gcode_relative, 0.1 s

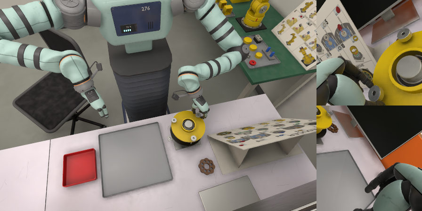R 379 -199 246, 1 0 -100, 94 35 0, 20, tips 13 17 104, 13 62 106, 6 37 62. L 426 193 140, 0 0 -100, -79 -61 0, 16, tips 13 -20 105, 13 -60 105, 5 -36 62. Base. Camera 732 -68 832, -49 12 -86, 23 97 1

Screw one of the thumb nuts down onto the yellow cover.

T1 G91 G1 X0.0 Y0.0 Z0.0 A0.0 B0.0 C0.0 S20.4
T2 G91 G1 X0.3 Y0.2 Z0.4 A0.0 B0.0 C-0.4 S8.7
T2 M100 (index) 0.0 1.0 0.0
